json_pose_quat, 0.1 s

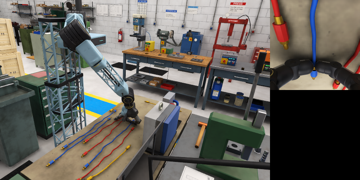R 563 -117 6, 0 35 -94, -99 15 5, 1, tips 0 -15 158, 30 122 159, 0 10 161, -30 115 165. Base. Camera 925 -1160 746, -29 87 -40, 94 34 5
{"arm": {"position": [0.563, -0.117, 0.006], "rotation": [0.119, -0.639, 0.748, 0.135], "gripper": 0.001, "thumb": [0.000, -0.015, 0.158], "index": [0.030, 0.122, 0.159], "middle": [0.000, 0.010, 0.161], "ring": [-0.030, 0.115, 0.165]}, "base": [0.000, 0.000, 0.000]}

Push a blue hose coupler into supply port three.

{"arm": {"position": [0.563, -0.117, 0.005], "rotation": [0.122, -0.641, 0.746, 0.134], "gripper": 0.000, "thumb": [0.000, -0.009, 0.155], "index": [0.030, 0.115, 0.164], "middle": [0.000, 0.000, 0.155], "ring": [-0.030, 0.114, 0.165]}}
